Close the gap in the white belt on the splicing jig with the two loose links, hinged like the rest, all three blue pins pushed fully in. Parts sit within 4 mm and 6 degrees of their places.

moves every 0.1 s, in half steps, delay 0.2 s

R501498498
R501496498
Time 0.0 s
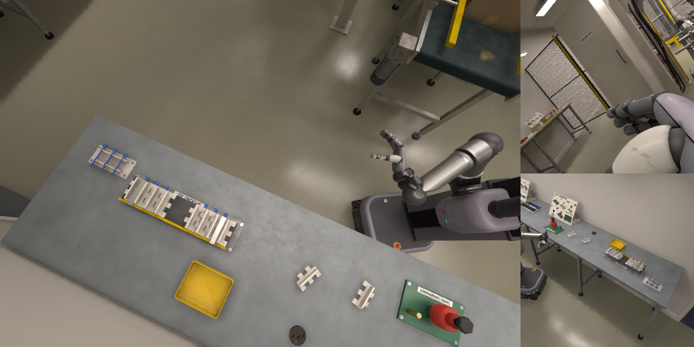C574 R612681327414500551551493586080t513490603i518589604m503590605r489590602e699674324

R501490498e500492500
R501482498e500484500
R501472498e500472500
R501464498e500464500
R501456498e500456500
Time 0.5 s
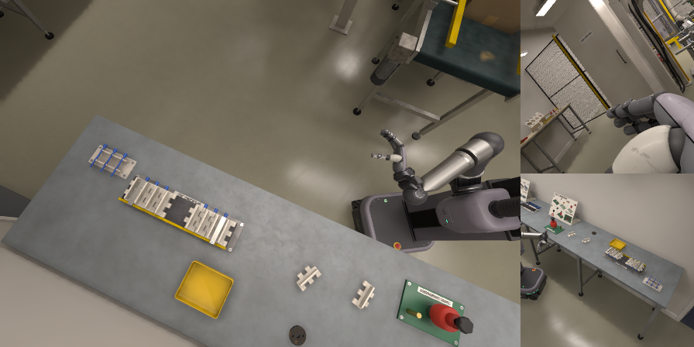C574 R612679327414500551551493586080t513490603i518589604m503590605r489590602e699672324

R502446497e500450500
R502438497e501446498
R501436498e501446498
R501438498e501446498
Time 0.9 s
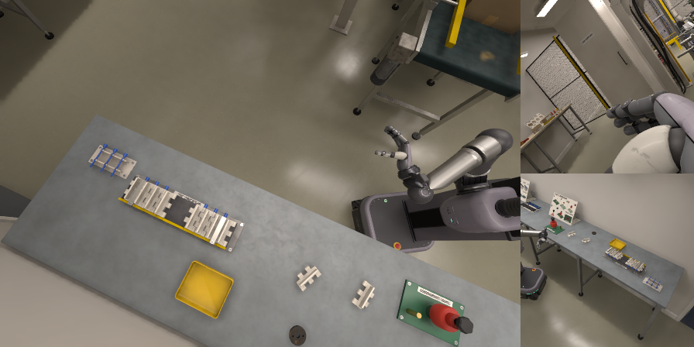C574 R612673327414500551550493586080t513490603i518589604m503590605r489590602e699666324

R501444498e500448500
R501446498e500448500
R501448498e500448500
R501446498e500448500
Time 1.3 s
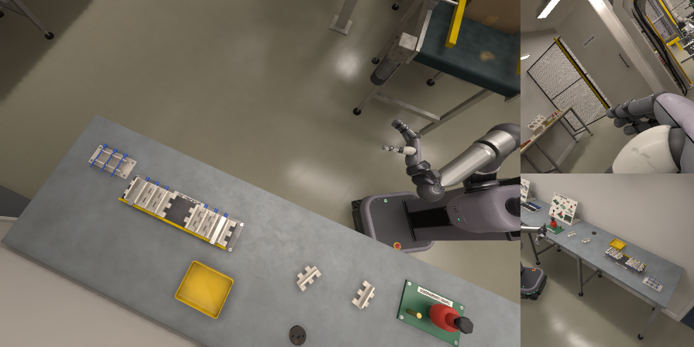C574 R612662327414500551551493586080t513490603i518589604m503590605r489590602e699657324

R501448498e500448500
R501446498e500448500
R501448498e500448500
R501448498e500448500
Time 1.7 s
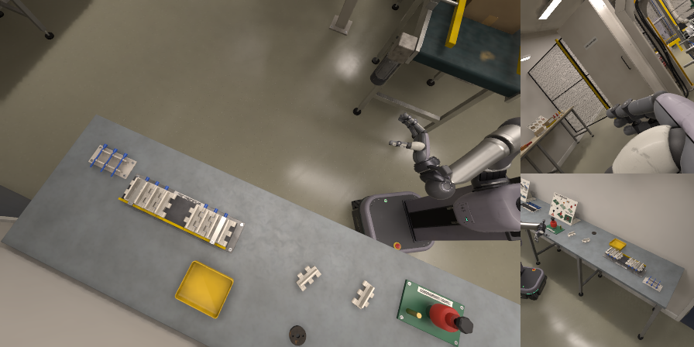C574 R612653327414500551550493586080t513490603i518589604m503590605r489590602e699648324

R502446497e500448500
R502446497e500448500
R501448498e500448500
R501446498e500448500
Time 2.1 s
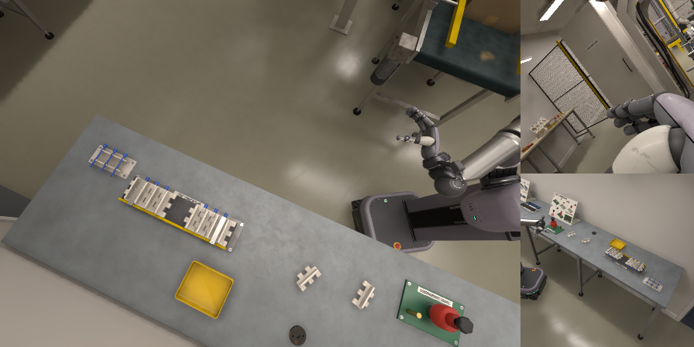C574 R612644327414500551550493586080t513490603i518589604m503590605r489590602e699639324

R501448498e500448500
R501448498e500448500
R501446498e500448500
R501448498e500448500
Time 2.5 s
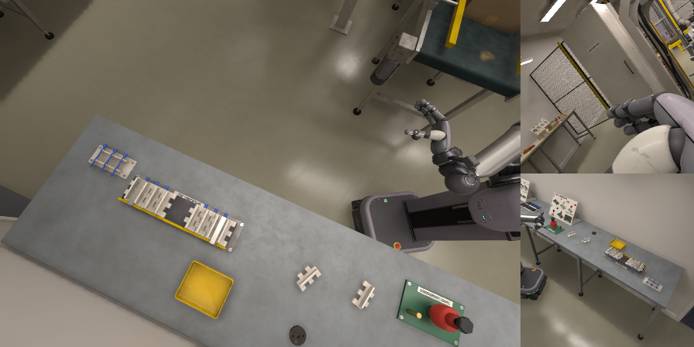C574 R612634327414500551550493586080t513490603i518589604m503590605r489590602e699627324

R502446497e500448500
R502446497e500448500
R502446497e500448500
R501446498e500448500
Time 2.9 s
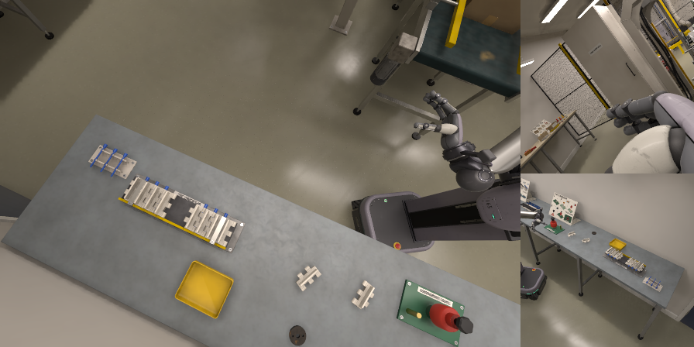C574 R612625327414500551550493586080t513490603i518589604m503590605r489590602e699618324

R501448498e500448500
R501448498e500448500
R501448498e500448500
R501446498e500448500
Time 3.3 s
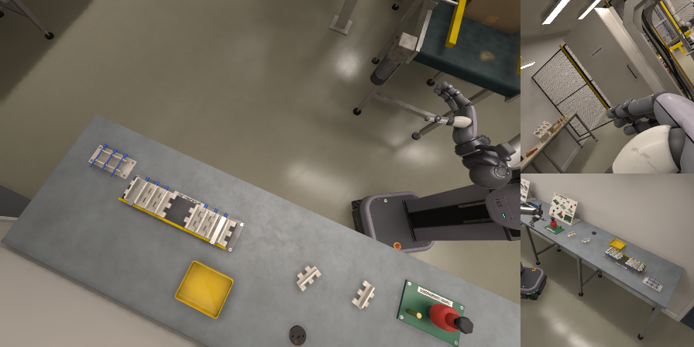C574 R612617327414500551551493586080t513490603i518589604m503590605r489590602e699612324

R501446498e500448500
R501446498e500448500
R502450497e499448502
R502456497e497448500
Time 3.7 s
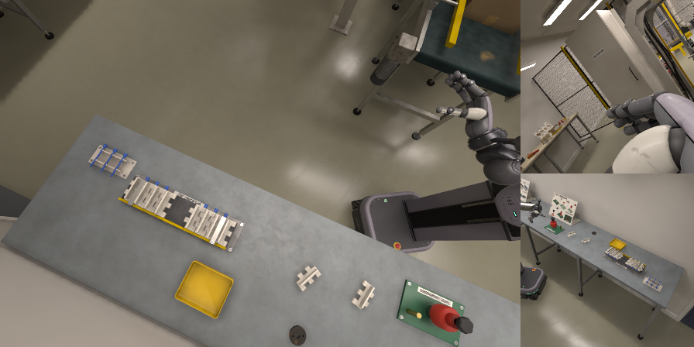C574 R612608327414500551550493586080t513490603i518589604m503590605r489590602e699603324

R502464497e496454502
R501472498e497466500
R501482498
hold
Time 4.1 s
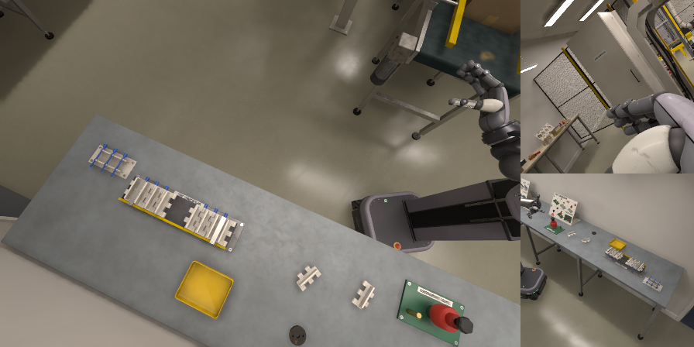C574 R613600327414500551551493586080t513490603i518589604m503590605r489590602e699592324

hold
hold
hold
Rr500499500
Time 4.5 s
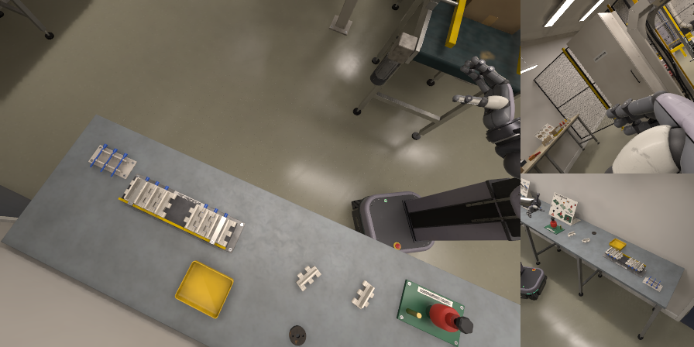C574 R612598327414500551551493586080t513490603i518589604m503590605r489590602e699592324

Ri501500500m501500500r500485501
Ri502500500r501459492
Rm502500500r502447467
Rr502461457
Rr502482465
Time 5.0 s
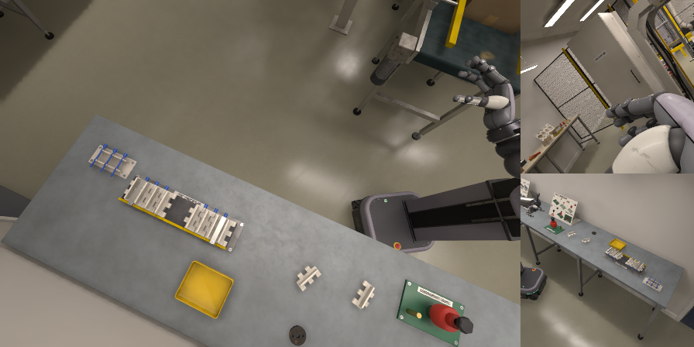C574 R612598327414500551550493586080t513490603i519589604m504590605r490550594e699592324

Rr501497484
Rr500499494
Rr500500496
Rr500501496 B502497505
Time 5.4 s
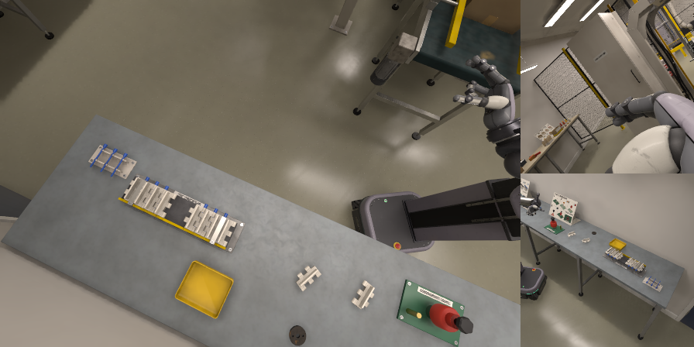C574 R612598327414500551551493586080t513489603i520589604m505590605r492533560e699591324

B506490515
B511481527
B516473539
B521466549
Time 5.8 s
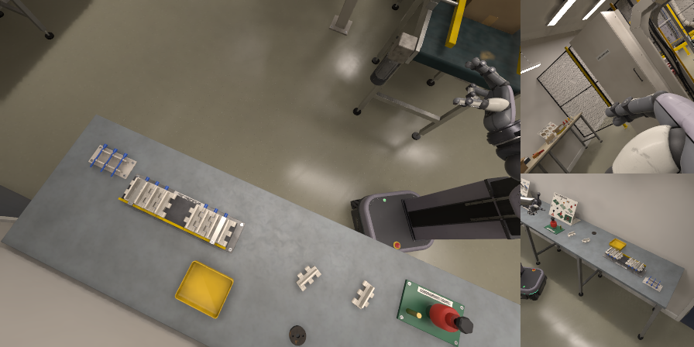C574 R609598324412500547547493588080t513489603i520589604m505590605r492534555e695591325

B526460559
B529455567
B532451574
B535448579
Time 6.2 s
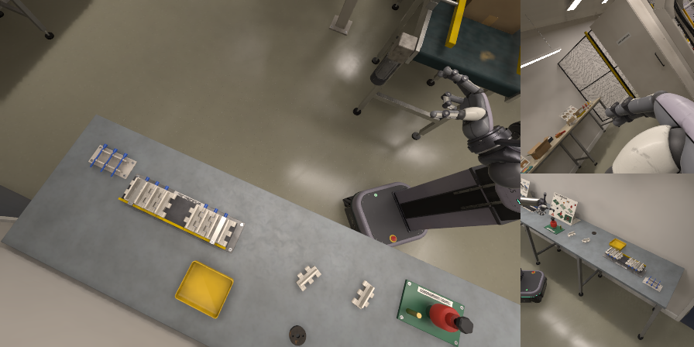C574 R594598317406500535535493593080t513489603i520589604m505590605r492534555e682591328

B537446583
B537445584
B537445583
B536447581
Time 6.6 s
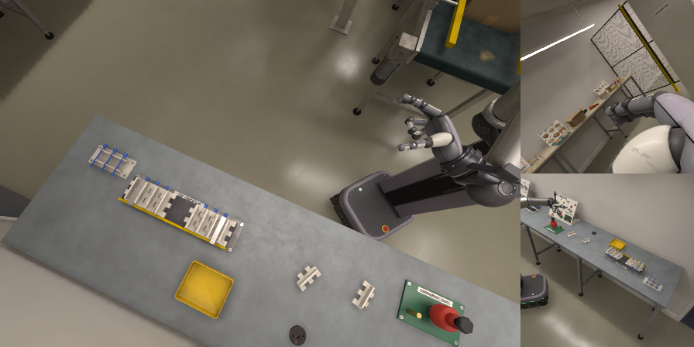C574 R569598296401500510510493599080t513489603i520589604m505590605r492534555e649592329

B534449577
B530453571
B527458563
B523464554
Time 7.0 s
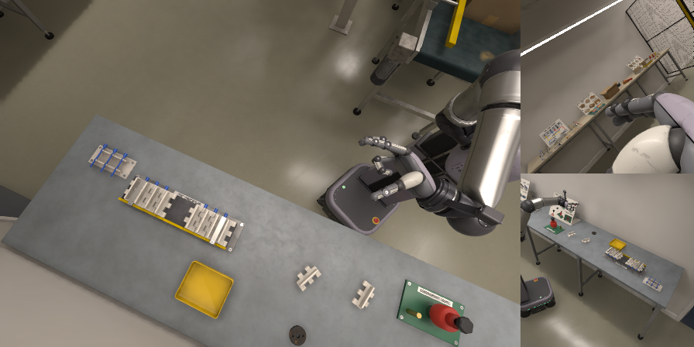C574 R554598276400500490490493599080t513489603i520589604m505590605r492534555e629591325

B519470544
B513478533
B508486521
hold
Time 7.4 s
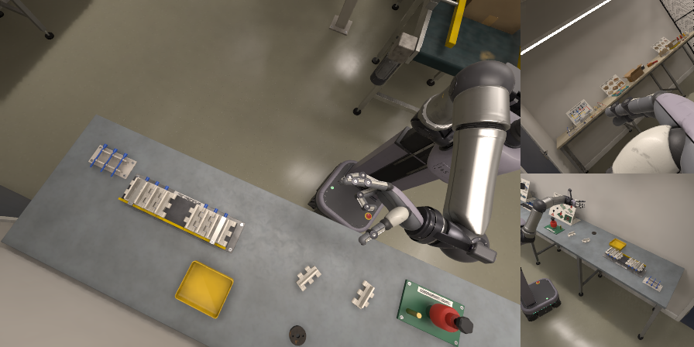C574 R545599259403500476476493597080t513489603i520589604m505590605r492534555e611591318

hold
hold
hold
hold
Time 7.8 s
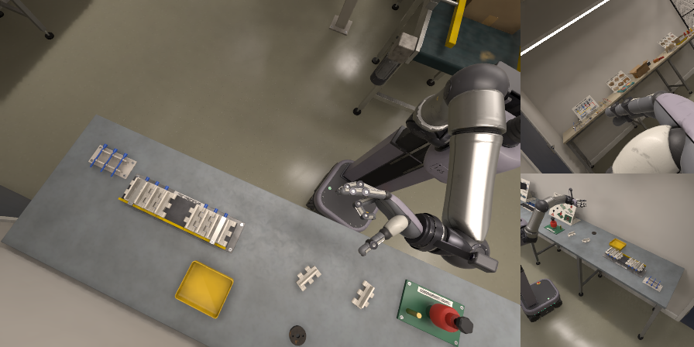C574 R545598257404500473473493596080t513489603i520589604m505590605r492534555e607591316

R507514509495510495500t500504501i500494501m500496500
R518528518490522487500t500512501i500485501m500488500e510500483
R534550528483536478500t500511501m500488500e526498468
R541564533476546471500t500513500i500489500m500488500e541498456
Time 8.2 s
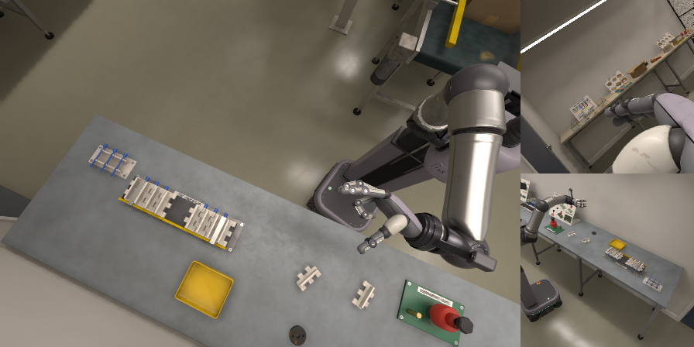C574 R545600258403501476476494597080t513491604i520585605m505588605r492534555e607592316

R547576534467552466500t500511500i500489500m500488500e542502450
R550582528461556463500t500512500i500488500m500488500e540508449
R550584514453554462500t500513500i500489500m500488500e534510449
R552582497447550462500t500512500i500489500m500488500e530512454
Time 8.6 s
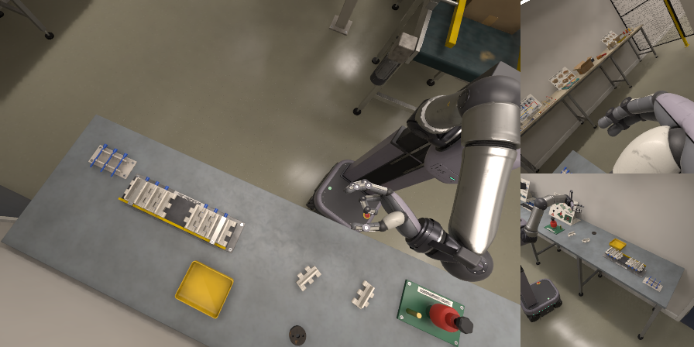C574 R551611264401516501503511599051t513507605i520569606m505572605r492534555e613591310

R552576477439542465500t500510500i500495500m500492500e518512463
R552572461433538468500t500503500i500495500m500495500e499514478
R550568447430534471500t500503500m500497500
R550568435428530471500t500502499i500496499m500497499
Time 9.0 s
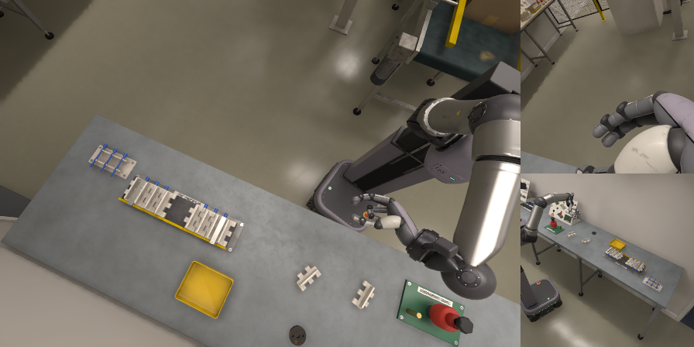C574 R560626264410540519535538586026t513520605i520558606m505559605r492534555e618593302

R553568425429528469500t501509498i500495499m500495499r500500498e462516501
R556568416431524466500t500502500i500499500m500499500r500499500e458518501
R557566412437522464500t500506499i500498499m500497499r500500499e444526503
R555566408441518463500t499497501i500503501m500502501r500500501e434534502
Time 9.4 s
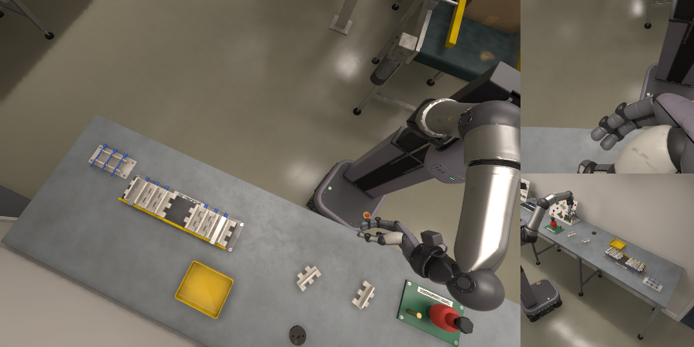C574 R569639252422562513557560556017t513525604i520553605m505555605r492534554e614596300

R557566406445518463500e425544499
R557568408449518462500i500503501m500502501e425554497
R562570414455522459500e431562493
R566572419460524457500e436568488
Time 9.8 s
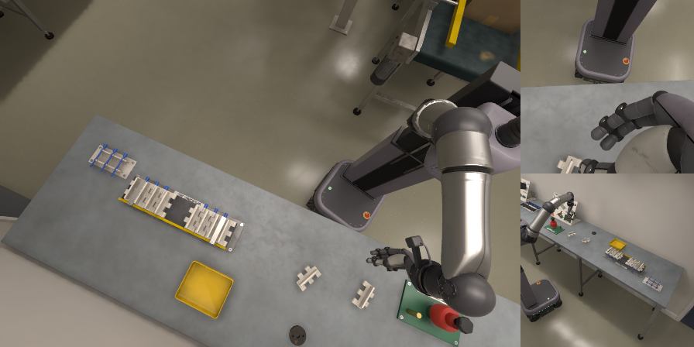C574 R580653233440580495577559523020t512523604i520556606m505556606r492534555e601603299

R572576428470528451500e443572483
R574580434477534448500e447582481
R571588441485540447500e455588476
R565596441492548451500e462596475
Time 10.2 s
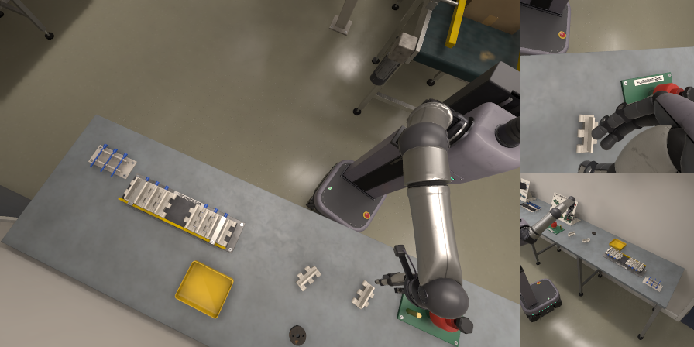C574 R593666220462592487593538499021t512523604i520556606m505556606r492534555e591616296

R553602441498558454500e474592473
R541606438501564460500e484588470
R527600442504564465500e492580473
R517590447507560473500e503566473
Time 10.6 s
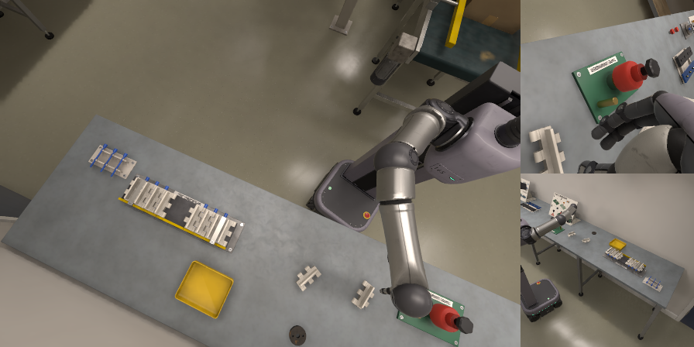C574 R603684210486599493594511467021t512523604i520556606m505556606r492534555e587631291

R509572461506550481500e503550479
R504552471504536487500
R502530484503520494500
hold
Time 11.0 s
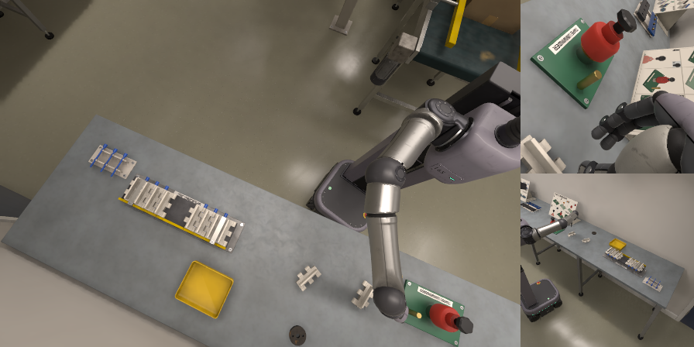C574 R605696203498600499581501441021t512523604i520556606m505556606r492534555e587639288

R502502498500504500500
hold
hold
R502512500
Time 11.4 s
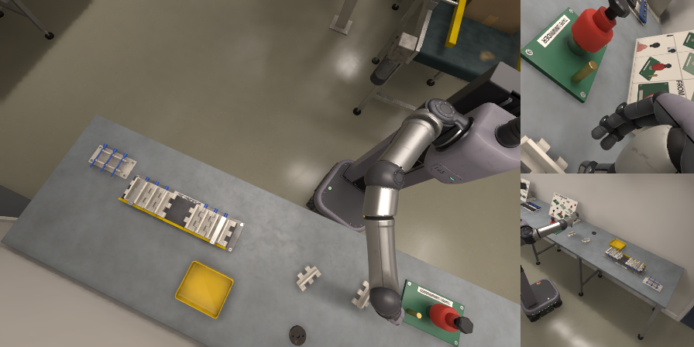C574 R605699201500600500577500436021t512523604i520556606m505556606r492534555e588642286

R502530498t500501500i500499500m500499500
R504552498t501506499i500496499m500497499
R503564496t500501500i500499500m500499500
R504568498t500501500i500499500m500499500
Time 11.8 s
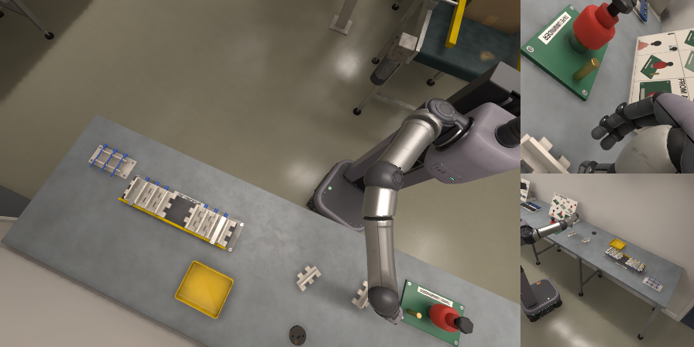C574 R605704201500600500577500436018t512524604i520555605m505555605r492534555e588645286

R502566498
R502558500
R502548502
R502540502
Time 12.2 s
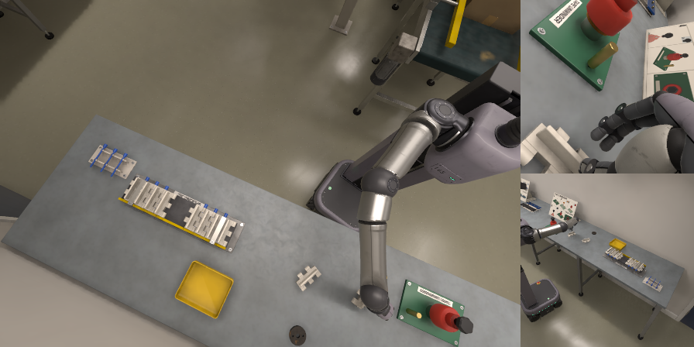C574 R605715200500600500577500436017t513525604i520554605m505554605r492534555e589651284

R502532502
R502520500
hold
hold
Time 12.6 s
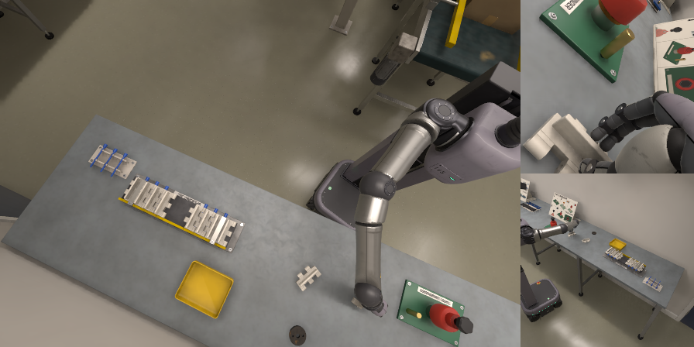C574 R605722200500600500577500436017t513525604i520554605m505554605r492534555e590655283

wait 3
R502496502
R504496501
hold
hold
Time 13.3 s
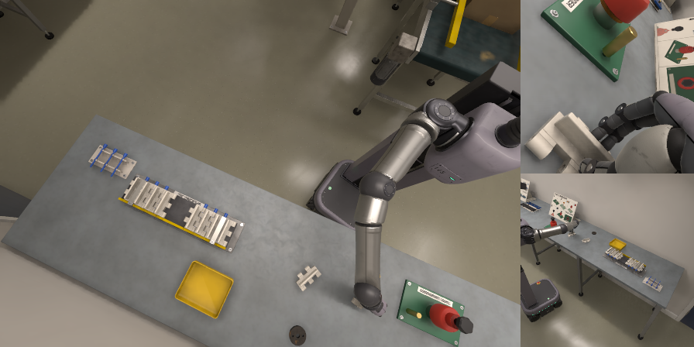C574 R605722200500600500577500436017t513525604i520554605m505554605r492534555e590655283

hold
Rt500504500i500495500m500495500
hold
Rt500504500i500494500m500495500
Rt500504500i500494500m500494500
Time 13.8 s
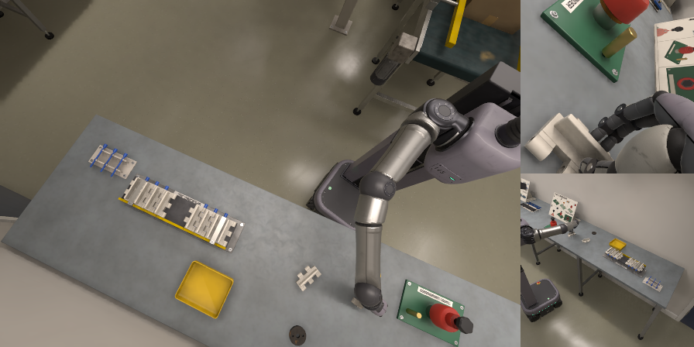C574 R605722200500600500577500436013t513526604i520552606m505552605r492534555e590655283

Rt500504500i500494500m500495500
Rt500504500i500494500m500494500
Rt500501499i500498499m500499499
Rt500506498i499497498m500498498r500500499
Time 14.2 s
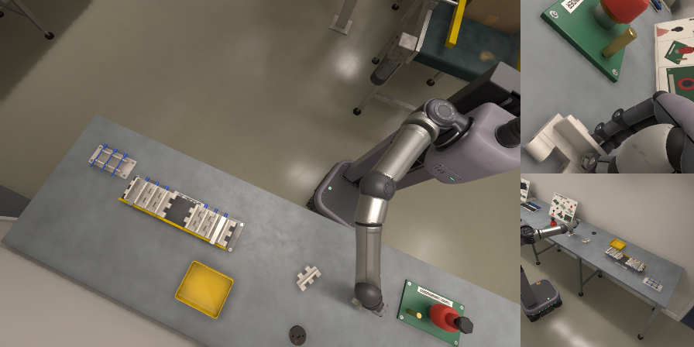C574 R605722200500600500577500436004t513530605i520546606m505546606r492534555e590655283

Rt501511496i498495497m499496497r500500497
Rt502513496i499497498
Rt502515495i500497498m499494498
Ri500496498r500500498
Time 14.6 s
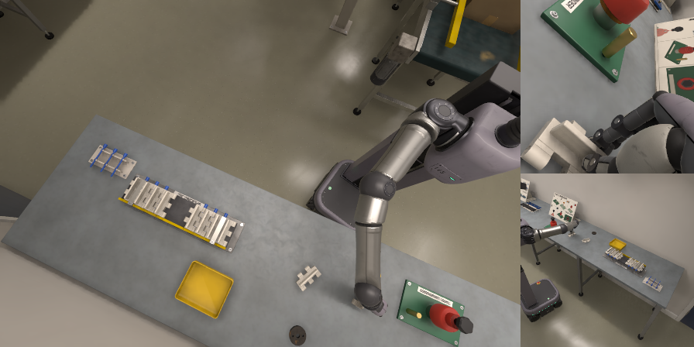C574 R605722200500600500577500436002t512530604i519543606m505545605r492534553e590655283

R502488502t503513496r500500498
R502470502r500500498
R502442504498496502500
R503414506496490502500i499497498r500500498
R504396512494482503500
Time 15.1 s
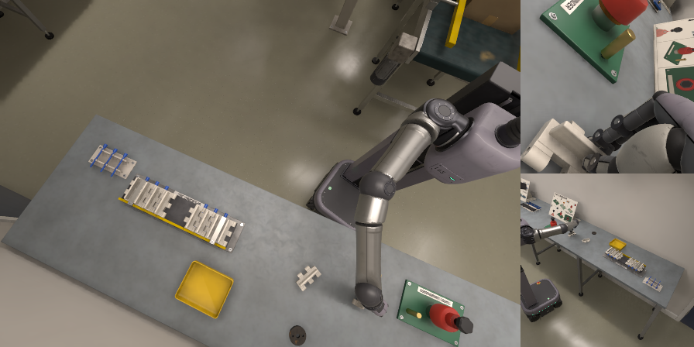C574 R605720200500600500577500436001t512530605i520542606m505545605r492534551e589654284

R502390518492474503500
R501400524491466505500i499497498r500501498
R500418530489460507500
R495442539487450512500
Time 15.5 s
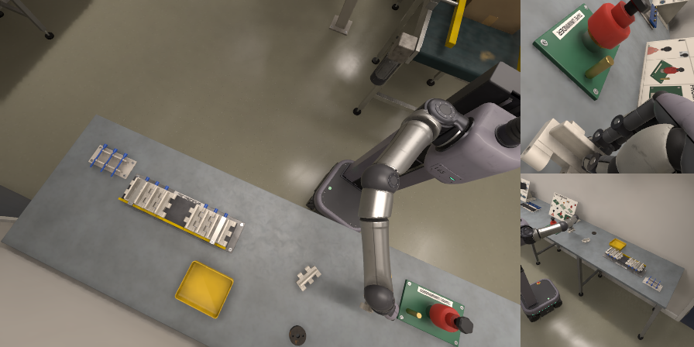C574 R605704202499600497582499443001t512529605i520542606m505545605r492534549e587646286

R490462546486440516500
R483480553486432520500i499497498r500501499
R473490558487428524500
R461496559490426530500
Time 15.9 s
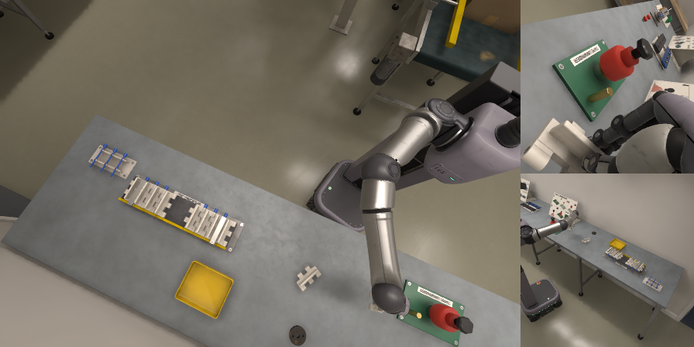C574 R604692209493599487596503473001t512529605i520542606m505545605r492535547e583640292

R447498559492426535500
R435500559497428541500
R425500558500430544500
R417500561506432548500
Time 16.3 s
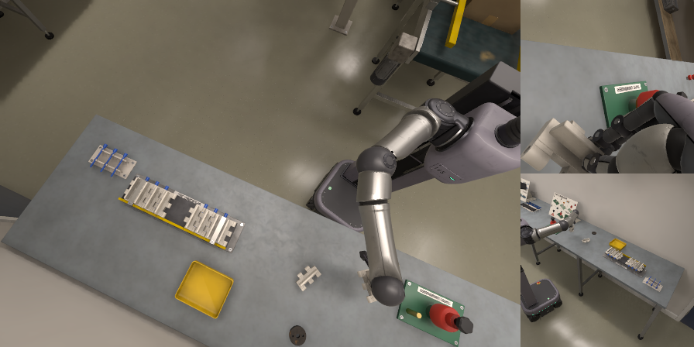C574 R598692217486596477598517511001t512529605i520542606m505545605r492536546e581638295

R409498564512434549500
R406498566520436550500
R404498567526438549500
R403498565530440547500
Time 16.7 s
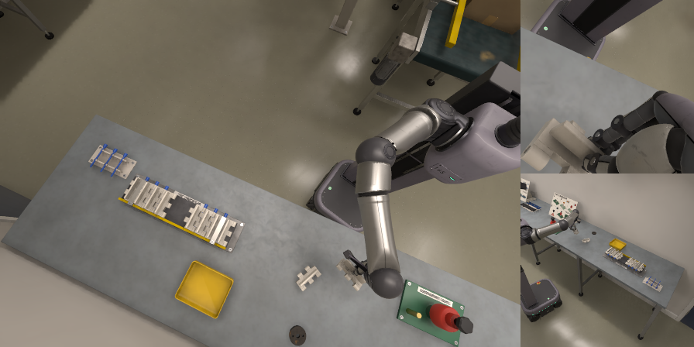C574 R583692227471591470578541548001t512530605i520542606m505545605r492536546e580634299

R405500561536440542500
R408500554541440537500
R411498548547438534500
R418498541548438530500
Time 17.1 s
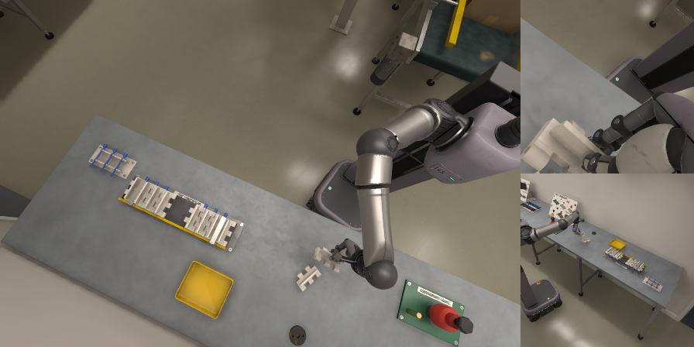C574 R566692239458586471541546578001t512530605i520542606m505545605r492536546e579630303

R426498536548436526500
R433498531543434523500
R441498528541430519500
R450498518538428515500
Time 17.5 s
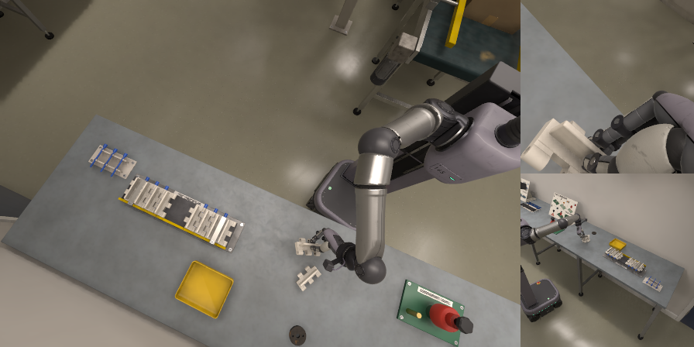C574 R550692247453585478501526597001t512530605i520542606m505545605r492536546e579629303

R458498505534426514500
R464496488526424513500
R470496474518422512500t503514495i499496498
R475496463511422511500
